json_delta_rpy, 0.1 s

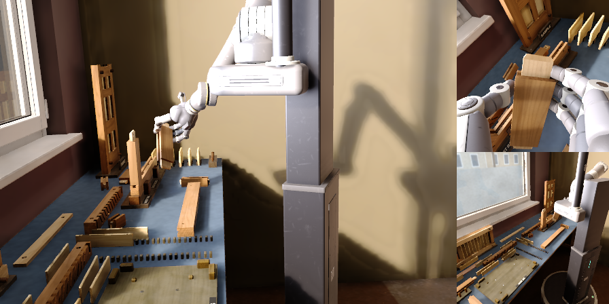R 563 -250 234, 80 -18 -57, -44 -82 -36, 52, tips 0 -38 175, 30 34 178, 0 37 178, -30 35 178. Base. Camera -411 1313 529, 40 -89 -21, -92 -40 -4

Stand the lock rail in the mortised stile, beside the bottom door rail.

{"arm": {"position": {"x": 7.3, "y": -1.6, "z": 7.2}, "rotation": {"roll": -2.0, "pitch": -2.7, "yaw": 2.2}, "grip": 0.24}}
